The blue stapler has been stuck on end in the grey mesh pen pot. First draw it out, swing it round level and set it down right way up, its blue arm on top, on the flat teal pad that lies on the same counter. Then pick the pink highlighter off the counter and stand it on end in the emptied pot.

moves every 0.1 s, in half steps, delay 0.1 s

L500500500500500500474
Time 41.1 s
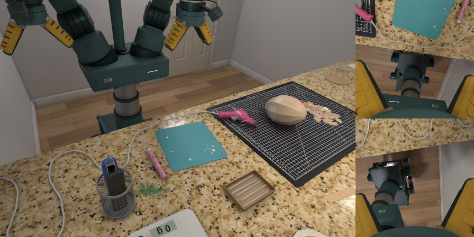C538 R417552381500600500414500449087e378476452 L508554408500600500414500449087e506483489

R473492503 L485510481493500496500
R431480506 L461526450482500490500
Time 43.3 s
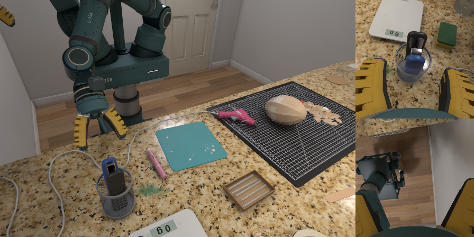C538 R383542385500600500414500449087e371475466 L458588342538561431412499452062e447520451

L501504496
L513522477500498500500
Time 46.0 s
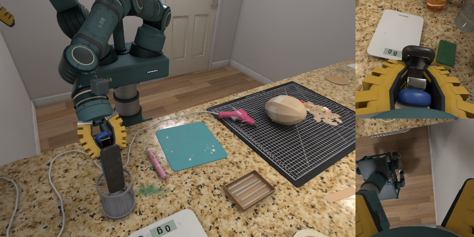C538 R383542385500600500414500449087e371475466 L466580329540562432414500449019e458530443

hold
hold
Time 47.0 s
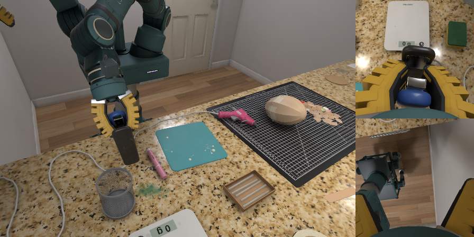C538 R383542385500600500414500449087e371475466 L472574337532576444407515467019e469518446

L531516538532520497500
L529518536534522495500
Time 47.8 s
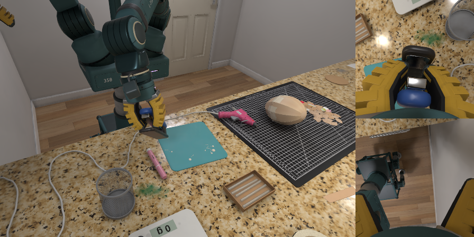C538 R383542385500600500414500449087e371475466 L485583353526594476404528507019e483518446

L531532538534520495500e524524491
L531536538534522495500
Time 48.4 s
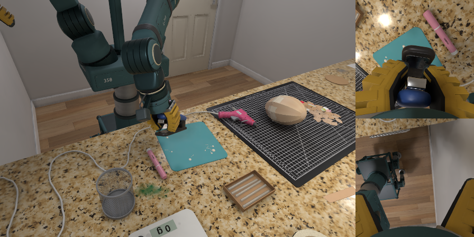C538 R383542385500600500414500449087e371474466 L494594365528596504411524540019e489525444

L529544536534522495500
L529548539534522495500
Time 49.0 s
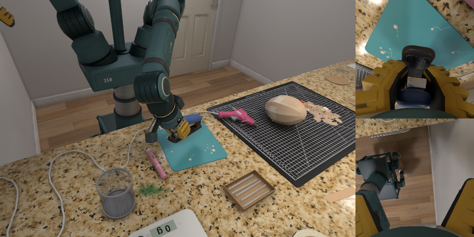C538 R383542385500600500414500449087e371474466 L503609376536588530424509565019e491536441

L517560523521514497500
L509554514513508498500
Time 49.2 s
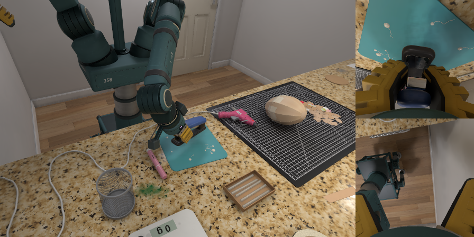C538 R383542385500600500414500449087e371474466 L506615380540585535429504570019e492540440

L505546507507504498500
L500526503
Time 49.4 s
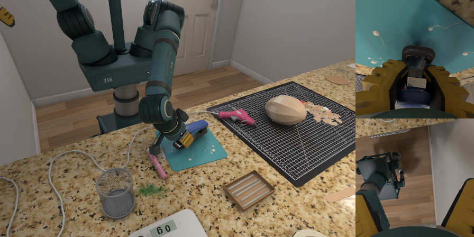C538 R383542385500600500414500449087e371474466 L507621381541582539431500573019e491545439

hold
hold
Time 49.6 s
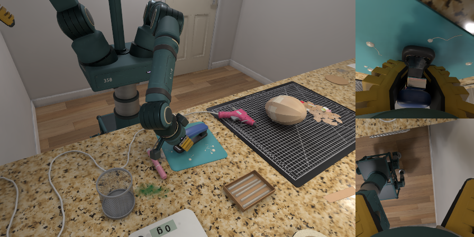C538 R383542385500600500414500449087e371474466 L508625381542582539432500573019e491547438

L500502500500500500539
hold
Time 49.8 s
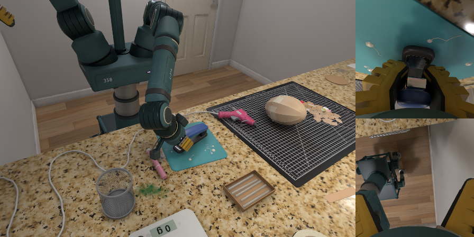C538 R383542385500600500414500449087e371474466 L508625382542582539432500573019e491547438

hold
hold
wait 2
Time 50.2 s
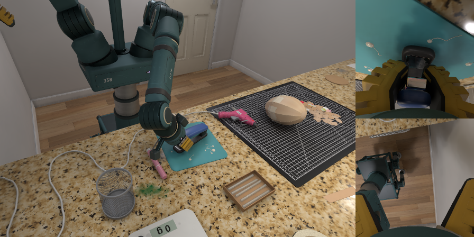C538 R383542385500600500414500449087e371474466 L508625382542582539432500573019e491547438

hold
hold
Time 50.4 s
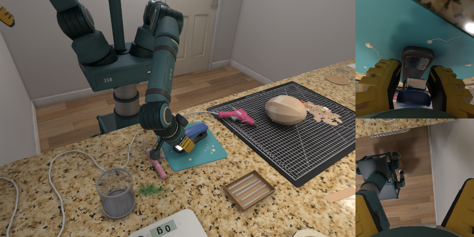C538 R383542385500600500414500449087e371474466 L508625382542582539432500573049e491547438

hold
hold
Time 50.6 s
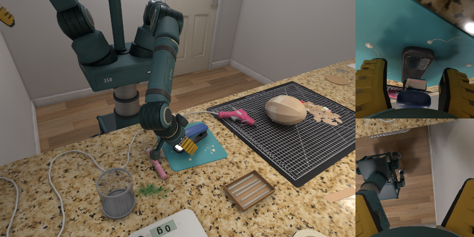C538 R383542385500600500414500449087e371474466 L508625382542582539432500573062e491547438

hold
hold
L500458500
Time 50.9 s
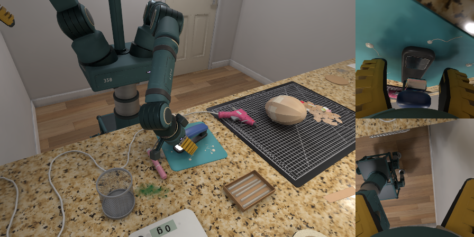C538 R383542385500600500414500449087e371474466 L508625382542582539432500573062e491547438

L499420499500504500500
L493416496499512501500
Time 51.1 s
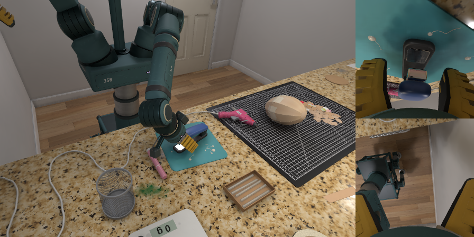C538 R383542385500600500414500449087e371475466 L508620381542582539432500573062e491545438

L489444498500522503500
L486472495500530506500
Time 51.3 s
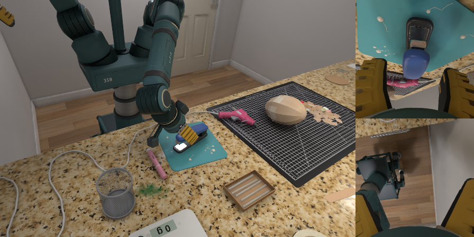C538 R383542385500600500414500449087e371474466 L507612381544582536436500577062e491538440

L483492493502536507500
L480500493502538507500
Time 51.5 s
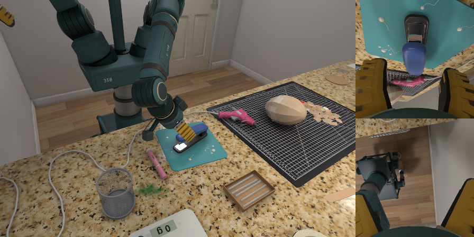C538 R383542385500600500414500449087e371474466 L505609381546583531446499584062e491533441

L480502493502540507500
L481500494500538506500
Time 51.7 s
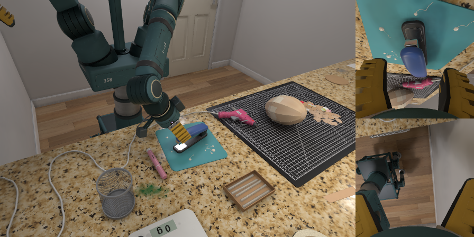C538 R383542385500600500414500449087e371474466 L503609380548584525458497591062e491531442

L481502494500540506500
L480502493502540507500
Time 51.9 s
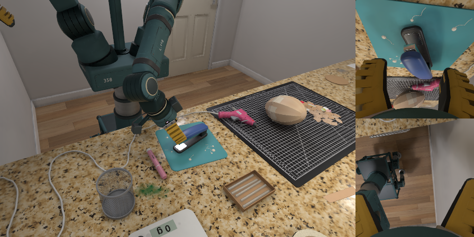C538 R383542385500600500414500449087e371474466 L501610379549585519471496596062e490528443

L480502493502540507500
L480502493502538507500e512484511
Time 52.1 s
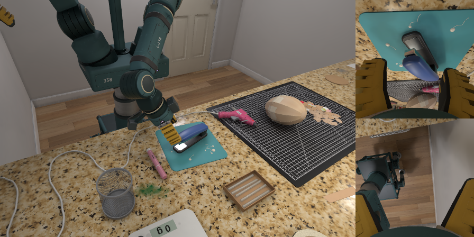C538 R383542385500600500414500449087e371474466 L499610379549586512486494599062e491526444

L480502493500538506500
L481504494500538506500
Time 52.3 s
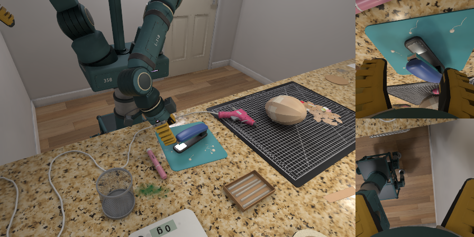C538 R383542385500600500414500449087e371475466 L497610378549587506500494600062e491524445

L480502493501540508500
L481504494502540507500
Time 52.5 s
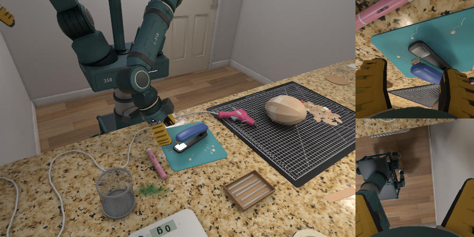C538 R383542385500600500414500449087e371475466 L495610377547588499514494599062e492523446

L483504493500540506500
L480504493500540506500
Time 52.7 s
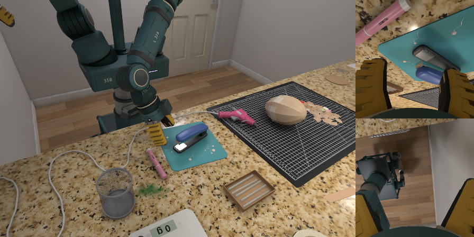C538 R383542385500600500414500449087e371475466 L493611376544589493528493596062e494521447

L480504493502538507500
L481506494502540507500
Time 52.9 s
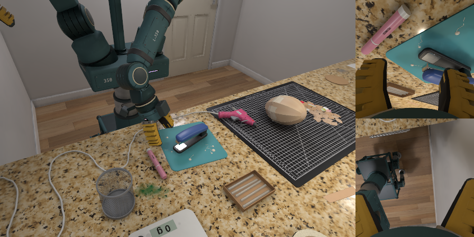C538 R383542385500600500414500449087e371475466 L491611376541590487542494591062e495520447

L481506494501538508500
L481506494501538508500
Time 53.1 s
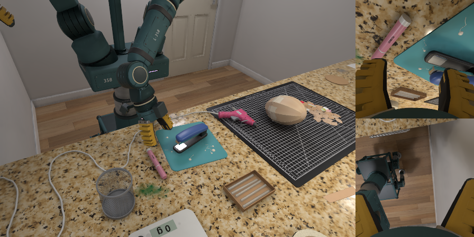C538 R383542385500600500414500449087e371475466 L489612375537591482554495584062e496519448

L480504493502540507500
L480506493500540506500
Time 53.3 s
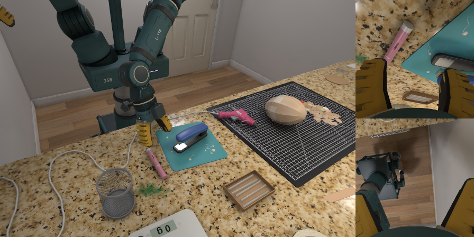C538 R383542385500600500414500449087e371475466 L486612374531592478566496575062e498519449

L481506494500538506500
L481506494502540507500
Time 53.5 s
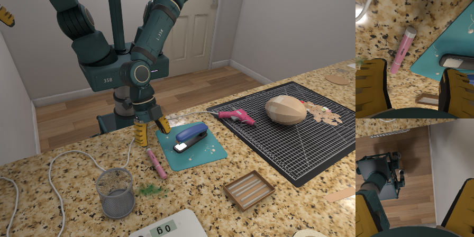C538 R383542385500600500414500449087e371475466 L484613374526593474576497565062e500519449

L481506494502538507500
L487504497500524506500
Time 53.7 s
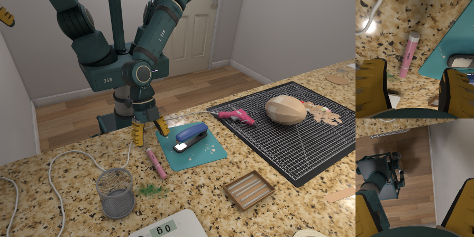C538 R383542385500600500414500449087e371475466 L482614373520594471585499553062e502519450

L496502499
hold
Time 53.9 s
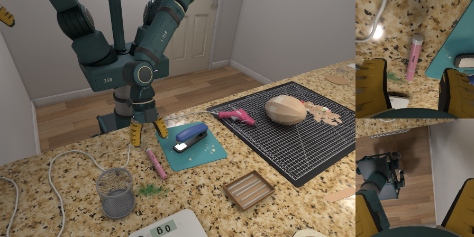C538 R383542385500600500414500449087e371475466 L481614373516594470588500547062e504520450

hold
L500500500500500500474
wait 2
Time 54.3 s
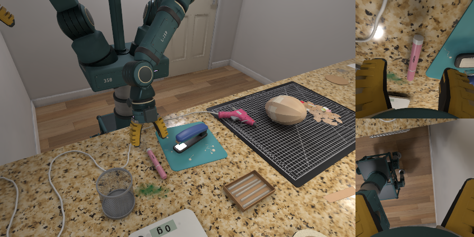C538 R383542385500600500414500449087e371475466 L481614373516594470588500547062e504520450

hold
hold
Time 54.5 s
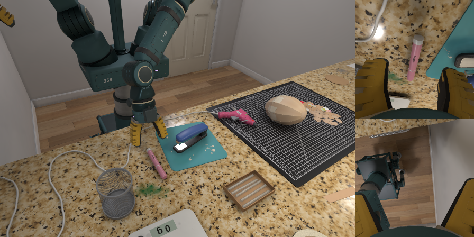C538 R383542385500600500414500449087e371475466 L481614373516594470588500547051e504520450

hold
L500506500
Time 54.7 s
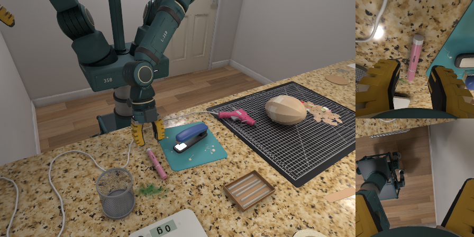C538 R383542385500600500414500449087e371475466 L481614373516594470588500547038e504520450

L500536500
L500566500
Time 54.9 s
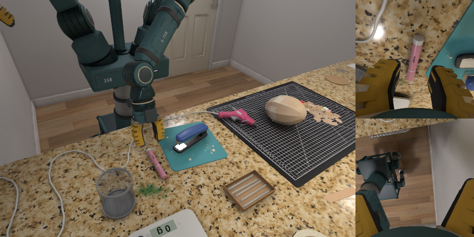C538 R383542385500600500414500449087e371475466 L481615373516594470588500547038e504520450

L500570500
L501552499
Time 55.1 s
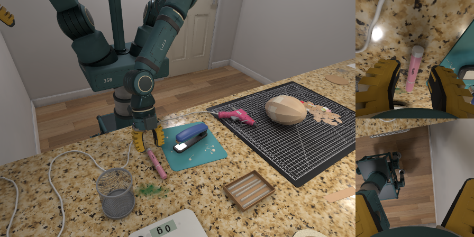C538 R383542385500600500414500449087e371475466 L481623373516594470588500547038e503524448

L500528500
hold
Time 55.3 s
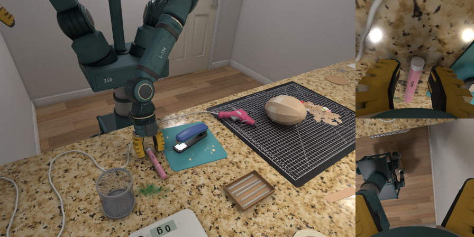C538 R383542385500600500414500449087e371475466 L481627373516594470588500547038e502527446

hold
hold
L500500500500500500471
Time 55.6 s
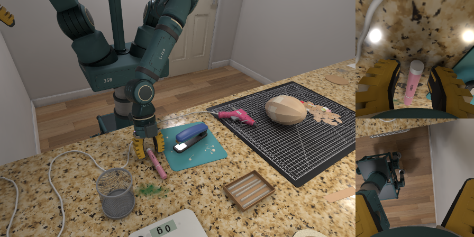C538 R383542385500600500414500449087e371475466 L481628373516594470588500547038e502528446

hold
hold
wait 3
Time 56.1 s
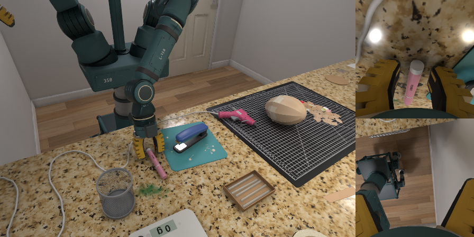C538 R383542385500600500414500449087e371475466 L481628373516594470588500547035e502528446

hold
hold
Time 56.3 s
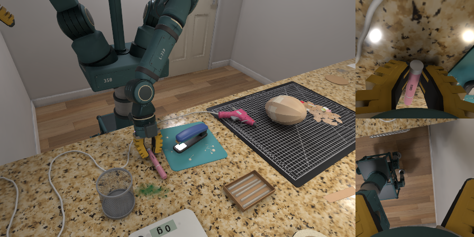C538 R383542385500600500414500449087e371475466 L481628373516594470588500547014e502528446

hold
L500500500500500500496
hold
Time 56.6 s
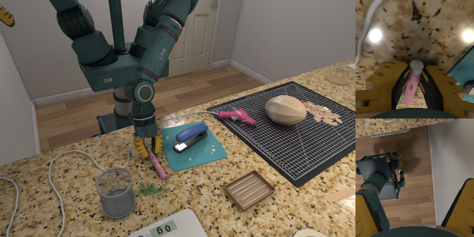C538 R383542385500600500414500449087e371475466 L481628373516594470588500547014e502528446

hold
L500464500e509482511
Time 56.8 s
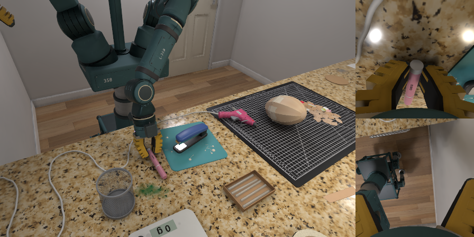C538 R383542385500600500414500449087e371475466 L481628373516594470588500547014e502528446

L500428500e514462520
L501406499e513450528
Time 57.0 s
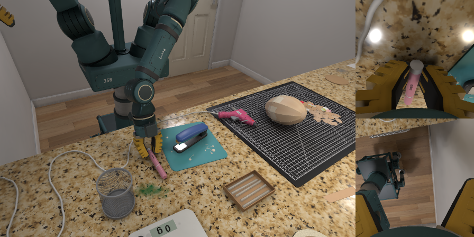C538 R383542385500600500414500449087e371475466 L481626373516594470588500547014e503527447

L500414500e510456525
L499446499
